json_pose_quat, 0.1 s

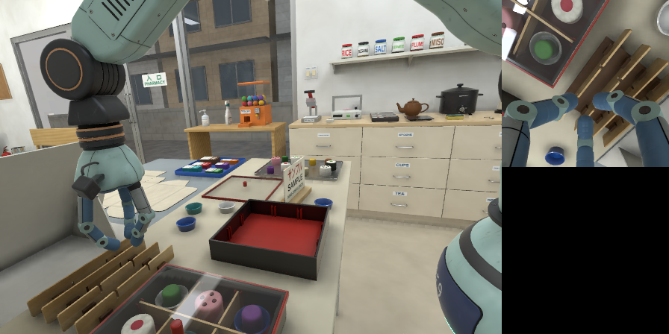R 545 133 112, -1 0 -100, 100 8 -1, 20, tips 0 -18 146, 16 9 146, -16 9 146. Base. Camera 206 392 320, 38 -88 -27, -92 -38 -7
{"arm": {"position": [0.545, 0.133, 0.112], "rotation": [0.005, -0.679, -0.734, 0.005], "gripper": 0.020, "thumb": [0.000, -0.018, 0.146], "index": [0.016, 0.009, 0.146], "middle": [-0.016, 0.009, 0.146]}, "base": [0.000, 0.000, 0.000]}

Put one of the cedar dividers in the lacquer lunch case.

{"arm": {"position": [0.554, 0.134, 0.083], "rotation": [0.003, -0.708, -0.707, 0.001], "index": [0.016, 0.009, 0.147], "middle": [-0.016, 0.009, 0.147]}}
